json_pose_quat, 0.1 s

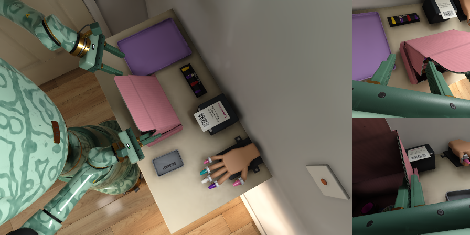R 386 -29 112, 95 25 -18, 25 -97 -1, 2. L 318 210 210, 64 -21 -74, -26 -96 6, 57. Base. Camera 430 -154 897, 4 21 -98, 98 -22 0
{"right": {"position": [0.386, -0.029, 0.112], "rotation": [0.083, -0.762, -0.093, -0.636], "gripper": 0.002}, "left": {"position": [0.318, 0.210, 0.210], "rotation": [0.073, 0.926, -0.111, 0.352], "gripper": 0.057}, "base": [0.000, 0.000, 0.000]}

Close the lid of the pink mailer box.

{"right": {"rotation": [0.081, -0.763, -0.093, -0.635], "gripper": 0.000}, "left": {"position": [0.352, 0.215, 0.225], "rotation": [0.124, 0.923, -0.209, 0.299], "gripper": 0.065}}
